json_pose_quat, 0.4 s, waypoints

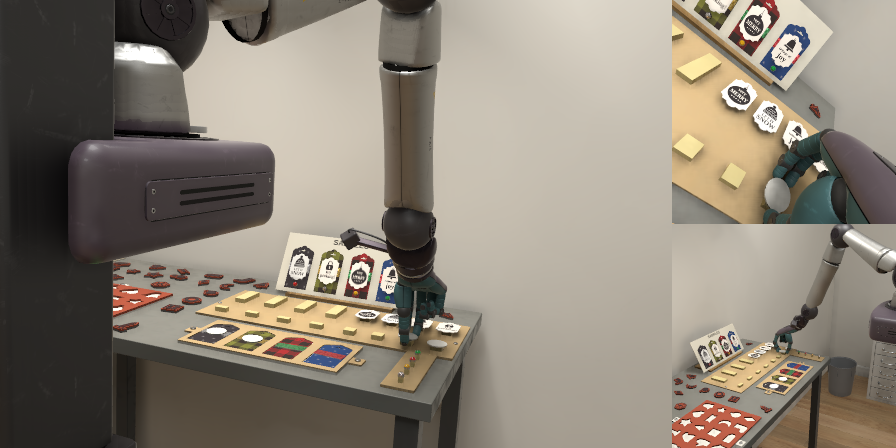R 598 -132 19, 2 0 -100, 100 1 2, 30, tips 15 24 125, 24 69 125, 6 69 126, -10 40 66, -21 39 59. Base. Camera -393 -373 348, 92 36 -15, 37 -93 6
{"arm": {"position": [0.598, -0.132, 0.019], "rotation": [0.007, 0.703, 0.711, 0.009], "gripper": 0.030, "thumb": [0.015, 0.024, 0.125], "index": [0.024, 0.069, 0.125], "middle": [0.006, 0.069, 0.126], "ring": [-0.010, 0.040, 0.066], "little": [-0.021, 0.039, 0.059]}, "base": [0.000, 0.000, 0.000]}

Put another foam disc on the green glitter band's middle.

{"arm": {"position": [0.591, -0.126, 0.029], "rotation": [0.007, 0.703, 0.711, 0.005], "gripper": 0.028, "thumb": [0.016, 0.027, 0.124], "index": [0.024, 0.068, 0.125], "middle": [0.006, 0.069, 0.125], "ring": [-0.010, 0.041, 0.066]}, "base": [0.000, 0.001, 0.000]}
